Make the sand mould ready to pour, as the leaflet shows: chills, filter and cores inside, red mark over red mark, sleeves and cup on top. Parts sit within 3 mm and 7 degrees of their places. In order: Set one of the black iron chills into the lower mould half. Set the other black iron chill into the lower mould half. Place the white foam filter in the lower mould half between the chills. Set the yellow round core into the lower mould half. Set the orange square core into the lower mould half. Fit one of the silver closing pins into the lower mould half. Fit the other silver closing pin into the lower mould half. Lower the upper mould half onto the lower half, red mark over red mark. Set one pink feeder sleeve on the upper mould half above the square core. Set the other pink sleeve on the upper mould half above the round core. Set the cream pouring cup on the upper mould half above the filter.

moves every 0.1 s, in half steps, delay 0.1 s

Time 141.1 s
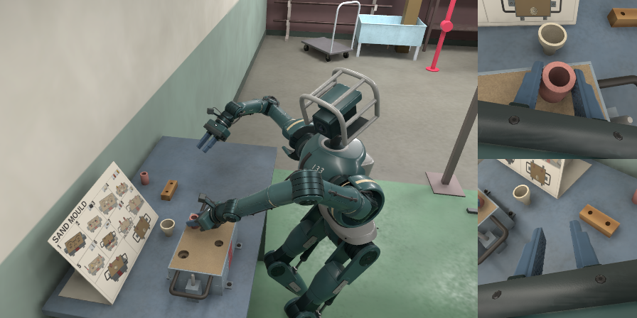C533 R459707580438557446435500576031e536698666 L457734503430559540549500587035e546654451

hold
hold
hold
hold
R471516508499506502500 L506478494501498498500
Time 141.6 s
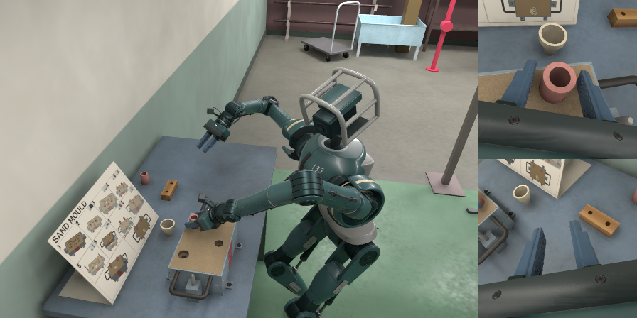C533 R459707580438557446434500576031e536698666 L457734502430559540549500587051e546654451

R446532516499512502527 L513458487501496498500
R437538518499514502500 L521458473500494500500e539474479
R441534515499512502500 L529472461500494500500e540488461
R444532515499512502500 L530478455500494500500e543496454
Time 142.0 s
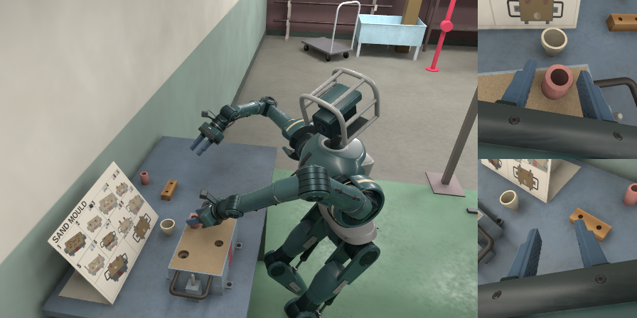C533 R450712582434557450439500580046e533698665 L459728500429559538547500588051e551650449

R440536517499512502500 L534480448500492500500e550500449
R431540521499516502500 L540482440500490500500e559506443
R421544522499518502500 L545480431500488500500e572510434
R414548522499518502500 L550478423499486502500e581520430
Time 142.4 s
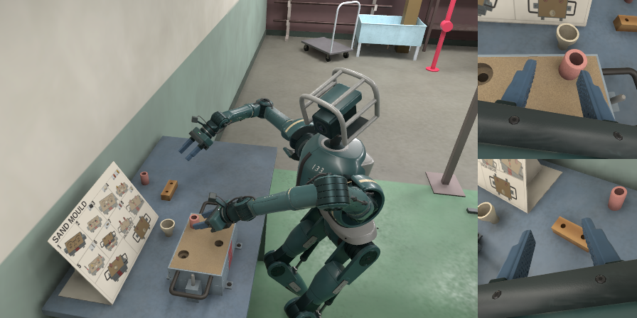C533 R437720586429556456447500585058e528700663 L467723489426559534541499591051e562650438

R406556526498520503500 L557476415499486502500e593532426
R402558529498522503500 L561478413500484500500e601544428
R404556530498522503500 L561478413500484500500e604556435
R410552527499520502500 L559478412498484499500e605570440
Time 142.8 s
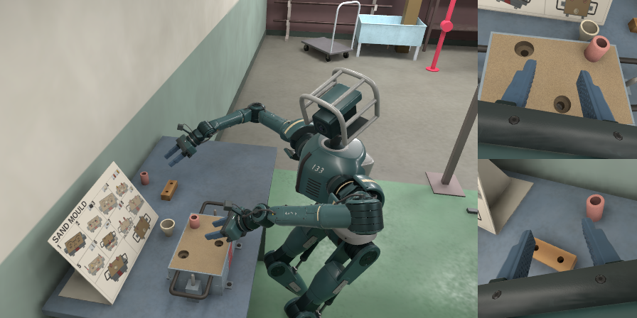C533 R418731591423554466459500591058e519703657 L479718472423558526531499595051e581657423

R420546523501518503500 L559476412498486499500e602592446
R435538518501514503500 L561476413500484500500e599612453
R451530514499512502500 L561478413500484500500e587618469
R472516511 L555480419500486500500e573608484
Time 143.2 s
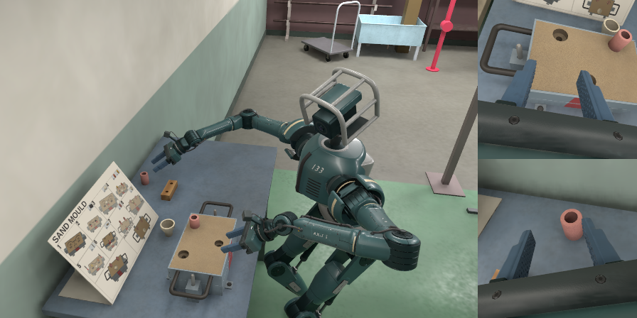C533 R401741596419553475471499596058e510707649 L491714454420558518521499598051e603676411

L550482427498488499500e557588495
L540486440498488499500
L529488452498490499500
L515492472
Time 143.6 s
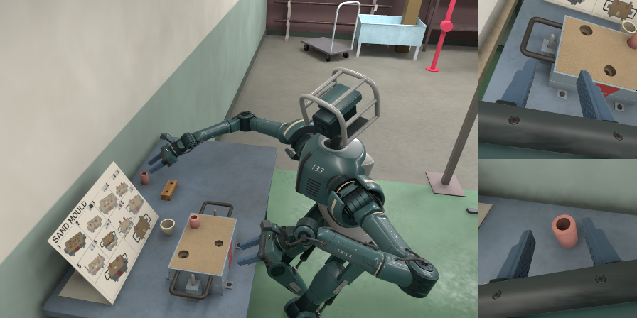C533 R398743597418552477473500596058e508708647 L502710440419558511513499599051e616695409

R498500499
hold
hold
hold
